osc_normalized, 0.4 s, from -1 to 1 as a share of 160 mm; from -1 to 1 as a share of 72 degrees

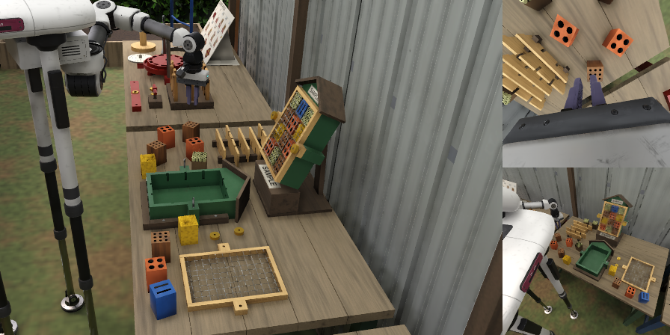R 633 -2 953, -1 0 -100, -71 71 1, 16. Base. Camera -198 -1605 1730, 49 71 -51, 84 -54 6

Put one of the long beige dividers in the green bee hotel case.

[0.345, -0.412, -0.206, 0.003, 0.000, 0.183, 0.72, 0.000, 0.000, 0.000]
